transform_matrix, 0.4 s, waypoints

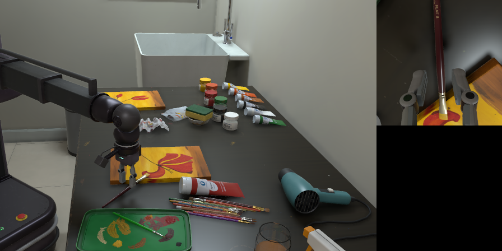R 921 -51 40, 0 0 -100, -100 3 0, 26. Camera 1590 -787 666, -49 77 -41, 83 56 5
matrix: -0.031 -1.000 0.003 0.921 -1.000 0.031 -0.004 -0.051 0.004 -0.003 -1.000 0.040; gripper: 0.026

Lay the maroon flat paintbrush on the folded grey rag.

matrix: -0.031 -1.000 0.003 0.921 -1.000 0.031 -0.005 -0.051 0.005 -0.003 -1.000 0.018
